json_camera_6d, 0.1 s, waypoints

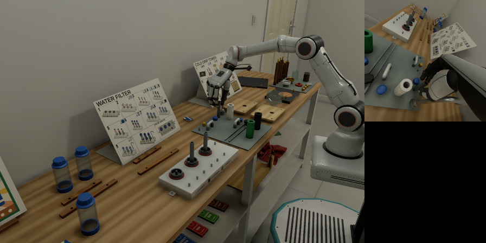R 211 -104 1654, 0 90 44, -79 28 -55, 23, tips 21 44 177, 34 88 178, 9 90 178, -14 57 94, -30 55 85. Base. Camera 1517, 0 -90 -44
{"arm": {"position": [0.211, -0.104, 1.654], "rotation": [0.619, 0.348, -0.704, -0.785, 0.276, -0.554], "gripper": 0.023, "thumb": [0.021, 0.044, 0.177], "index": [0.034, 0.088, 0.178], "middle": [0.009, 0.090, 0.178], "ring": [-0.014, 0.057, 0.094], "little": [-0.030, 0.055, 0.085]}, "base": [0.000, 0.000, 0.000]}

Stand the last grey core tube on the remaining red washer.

{"arm": {"position": [0.211, -0.103, 1.653], "rotation": [0.619, 0.348, -0.704, -0.785, 0.276, -0.554], "gripper": 0.013, "thumb": [0.021, 0.050, 0.176], "index": [0.034, 0.084, 0.177], "middle": [0.009, 0.085, 0.178], "ring": [-0.014, 0.058, 0.093], "little": [-0.030, 0.056, 0.084]}, "base": [0.000, 0.000, 0.000]}
